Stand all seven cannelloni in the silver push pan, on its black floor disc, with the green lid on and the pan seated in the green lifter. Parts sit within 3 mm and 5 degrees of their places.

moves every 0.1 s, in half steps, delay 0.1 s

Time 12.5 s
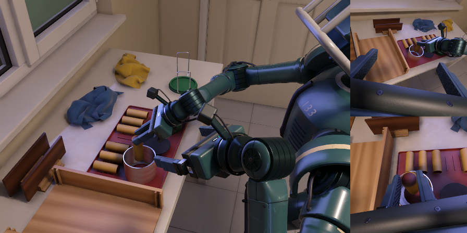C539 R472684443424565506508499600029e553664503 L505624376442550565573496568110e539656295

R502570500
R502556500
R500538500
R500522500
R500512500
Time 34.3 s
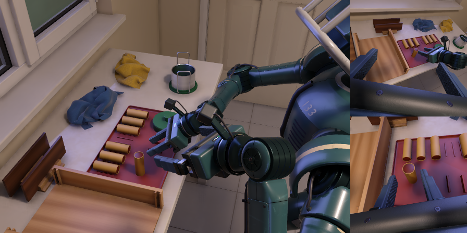C539 R483688442422562506507500600044e558668506 L505624376442550565573496568110e539657295

hold
R494504501
R483512503
R471524502
R463530503
R465532503
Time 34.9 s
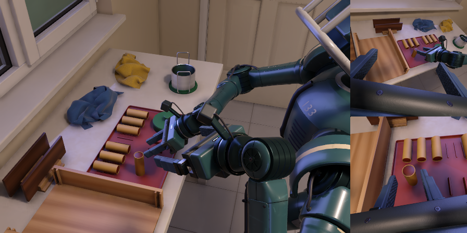C539 R479690443422563506507500600044e558669505 L505624376442550565573496568110e539656295

R471528504
R481520502
R492510500
R498504500
hold
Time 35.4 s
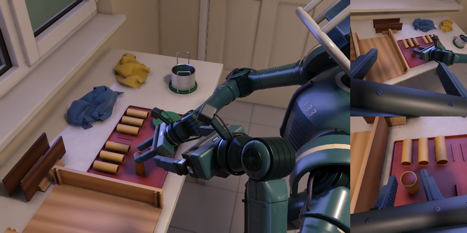C539 R473696443422562506507500600044e557670503 L505624376442550565573496568110e539656295

hold
R500500500500500500476
hold
hold
hold
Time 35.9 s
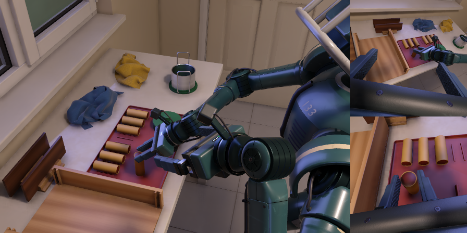C539 R472697443422562506507500600030e557670503 L505624376442550565573496568110e539657295

hold
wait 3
R500490500e495490503
R500476500e493484505
R500454500e489478504
R500440502e489474506
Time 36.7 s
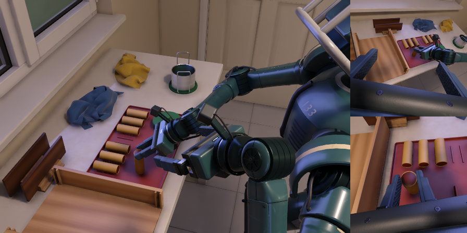C539 R473692443422563506507500600029e556668504 L505624376442550565573496568110e539656295

R505434515e495470515
R512440533500502500500
R523448558
R531458578500502500500
R537462589
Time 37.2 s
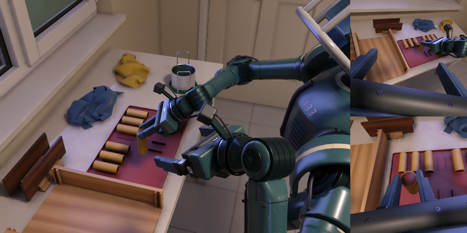C539 R476678452422562506508500600029e557662509 L505624376442550565573496568110e539657296

R538464594500502500500
R538464594500504500500
R538464594
R539466596500502500500e575470562
R539470596500502500500e580468557
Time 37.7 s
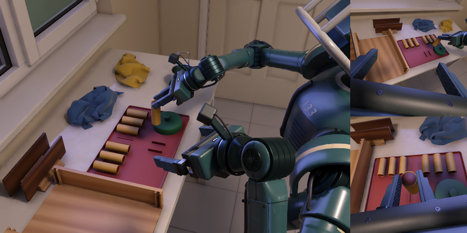C539 R487668479422562508510500599029e576655531 L505624376442550565573496568110e539657296

R539476598e586472550
R539484598500502500500e591472543
R541492598
R541494600500502500500
R541496600500502500500
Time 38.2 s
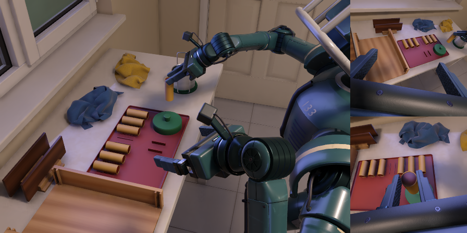C539 R497664505422563509512500599029e601648542 L505624376442550565573496568110e539657295

R541496600500504500500
R543496601
R543494601
R541494596
R537494589500502502500
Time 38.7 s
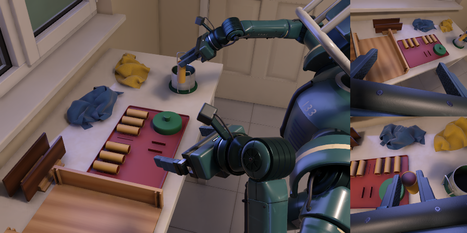C539 R508663531423563510513500599029e623639544 L505624376442550565573496568110e539657295

R527496567
R517498544502502500500
R510500522
hold
hold
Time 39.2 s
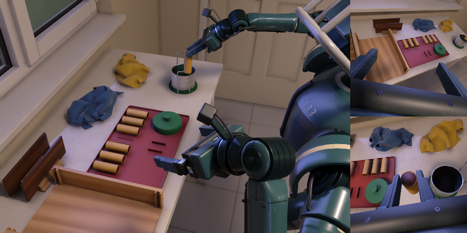C539 R512663542422562511514500599029e629636543 L505624376442550565573496568110e539657295

hold
R495500513
R489500532
R482502560
R476502579
R470502594
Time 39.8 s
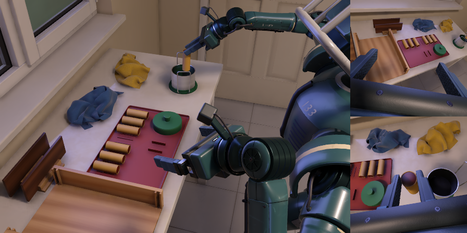C539 R509663550423562511514500599029e626638543 L505624376442550565573496568110e539656295

R470504596
R474512585
R480520569
R487532544e478510499
R494542521e490506500
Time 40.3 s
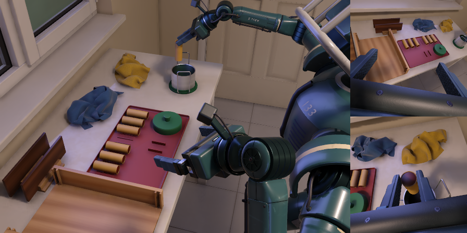C539 R502667572423562511514500599029e616643544 L505624376442550565573496568110e539657295

R499550506e500504500
R502556500e504508499
R500560500502500498500e500512498
R500564502e496518497
R498564502
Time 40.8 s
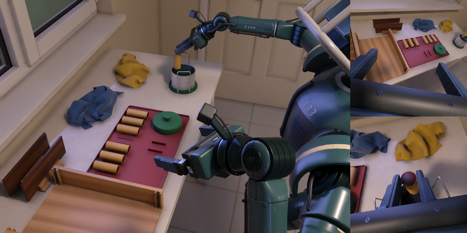C539 R501679573423563511514499599029e616645544 L505624376442550565573496568110e539656295

R498560502
R498550502
R500540500
R500526500
R500514500
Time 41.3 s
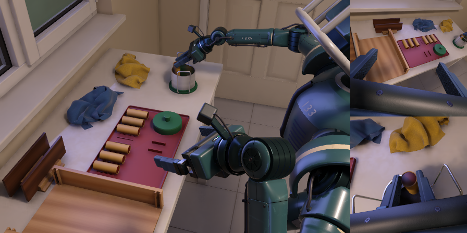C539 R501694573423563511514499599029e614650543 L505624376442550565573496568110e539656295

R500506500
hold
hold
R500500500500500500510
R500500500500500500508
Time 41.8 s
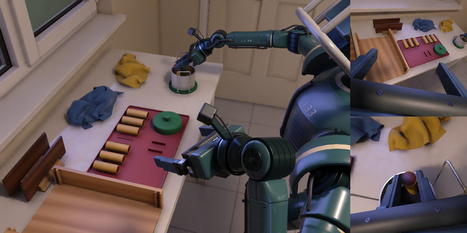C539 R501696573423563511514499599030e614650543 L505624376442550565573496568110e539656295

hold
hold
R500496500
R500486500
R502466500
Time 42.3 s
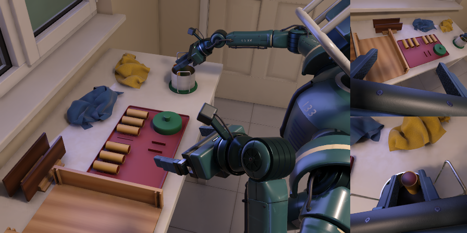C539 R501694573423563511514499599037e614650543 L505624376442550565573496568110e539656295

R505442497
R503432484506494499500
R497438467517486495500
R487458442530476492500
R478480420543466490500
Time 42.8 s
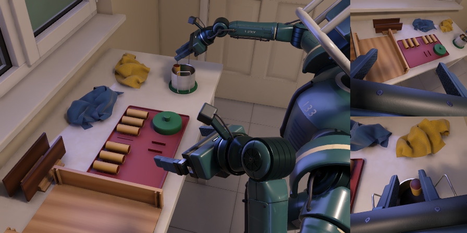C539 R500680567424563512504487599037e616645544 L505624376442550565573496568110e539656295

R471496404549458488500
R466502399552456486500
R466504399552454486500
R466508399552454486500
R468512399552454484500
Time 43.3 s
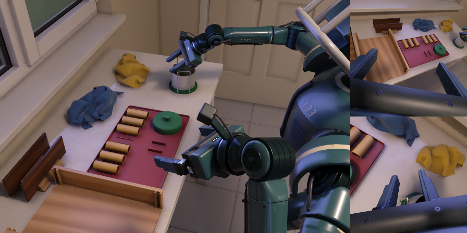C539 R493680544425565513469449580037e611647543 L505624376442550565573496568110e539656295

R468514399552454484500e441510490
R467516401550454486500e439508487
R467516401550454486500e436508485
R468518399550454486500e429510479
R468516399550454486500e424506474
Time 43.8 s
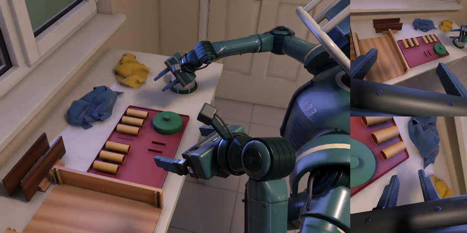C539 R484684515428568515435427523037e592650539 L505624376442550565573496568110e539657295

R468516399548452485500
R467516401548452485500
R468518399548452483500
R468516399548452483500
R468516399546452485500
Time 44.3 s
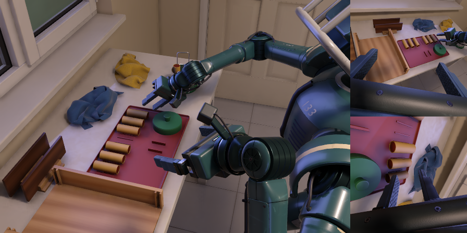C539 R476688488431571516430440461037e572650529 L505624376442550565573496568110e539656295

R468516399546450485500
R470516400546450483500
R470514400546450483500
R468516399544450485500
R467516401542452484500
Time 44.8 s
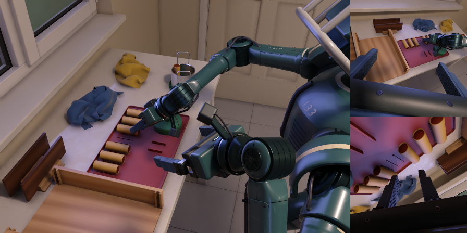C539 R468692462434573517453476415037e552646511 L505624376442550565573496568110e539656295

R471522404537458487500
R473530413529468490500
R480534430516480493500
R485530452507490497500
R493520474
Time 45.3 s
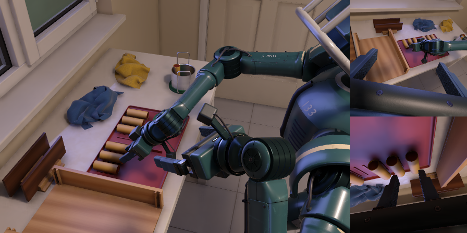C539 R462700442436575517475500403037e542646492 L505624376442550565573496568110e539656295

hold
R498502498
R500500500
R500500500
R498504502
R493514503500502500500
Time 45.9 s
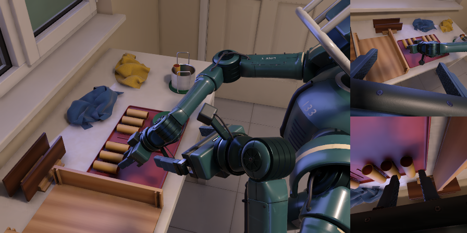C539 R461701441435574517475500403037e542646490 L505624376442550565573496568110e539657295

R489530504
R482544507500502500500
R480548508
R482542507
R487530505
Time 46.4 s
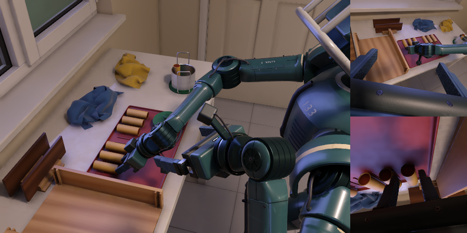C539 R458709442436575518473500404037e542651487 L505624376442550565573496568110e539657295

R491520502
R496510501
hold
hold
R500500500500500500483
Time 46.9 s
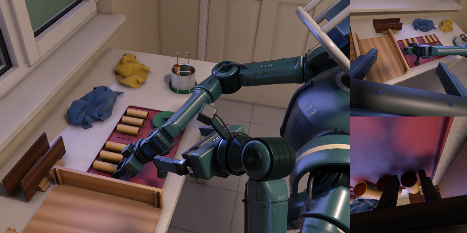C539 R456714442436574518473500404037e542653485 L505624376442550565573496568110e539656295

hold
hold
hold
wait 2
R500488500
R500476500498502500500
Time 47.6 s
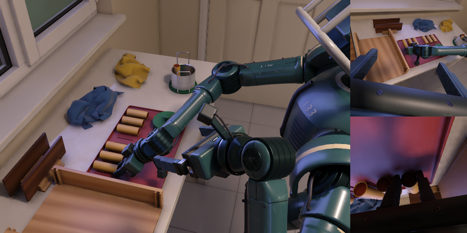C539 R456714442436574518473500404029e542653485 L505624376442550565573496568110e539657295

R503456507496506501500
R507440514491512504500
R517432534478526510500
R528432553465540513500
R535436566454550515500
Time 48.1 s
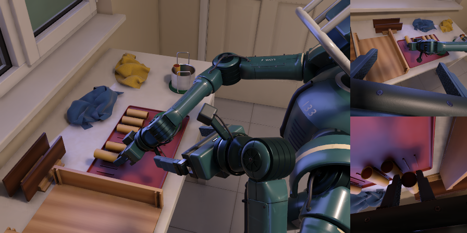C539 R459700447435574518461487409029e544647496 L505624376442550565573496568110e539657295

R540436572449556518500
R542436576447558518500
R543436576445560517500
R543438576445558517500
R542438574445558517500e559516561
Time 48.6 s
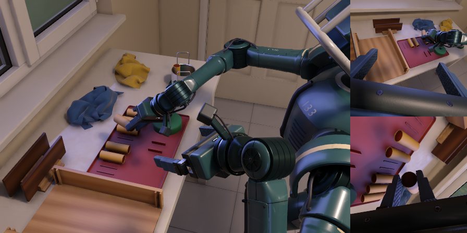C539 R468685464433572516432448448029e554647513 L505624376442550565573496568110e539657296

R542436576443558517500
R542440576444556515500
R545446579446554515500
R547456581448554514500
R550474586451550512500
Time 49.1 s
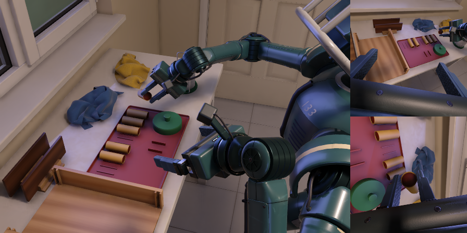C539 R479669484430570514432429517029e570650528 L505624376442550565573496568110e539657296

R551486590451548512500
R553494591452546513500
R553494591452546513500
R553494591452544513500
R554496593452544513500
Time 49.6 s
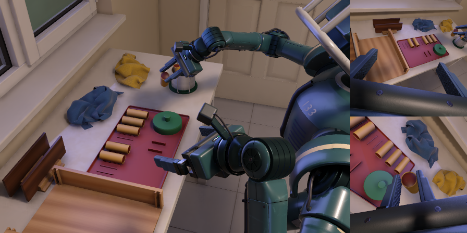C539 R494664510428568513463447576029e598651540 L505624376442550565573496568110e539657296

R554496593451544512500
R552494592451544512500
R551494590453542511500
R549494581457538510500
R536496563468530508500
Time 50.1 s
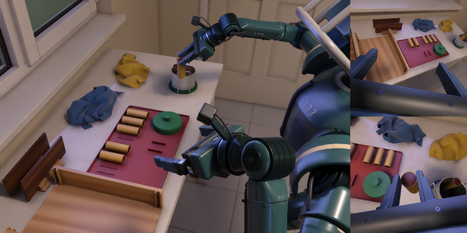C539 R508663534426566511502486599029e622643543 L505624376442550565573496568110e539657296

R524496542479520504500
R512500521489510502500
hold
hold
hold
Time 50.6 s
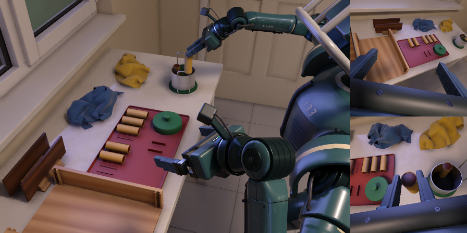C539 R512663542425566511514500599029e627639543 L505624376442550565573496568110e539657295

hold
R493500513
R488502530
R478504555
R470504576500500502500
